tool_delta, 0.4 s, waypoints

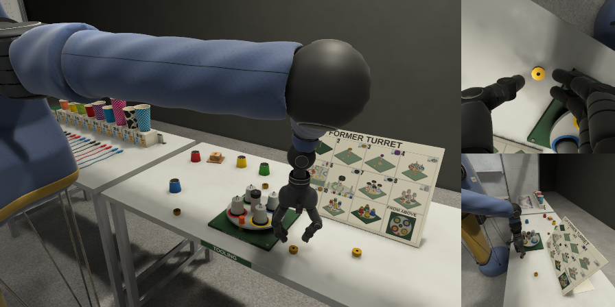R 186 639 825, 0 100 0, -98 0 20, 41, tips 0 -32 177, 15 31 178, -15 31 178. Base. Camera 710, -1 40 91, 100 2 0

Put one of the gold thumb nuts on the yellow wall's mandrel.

R499499521500500500495t500503500i500498500m500498500
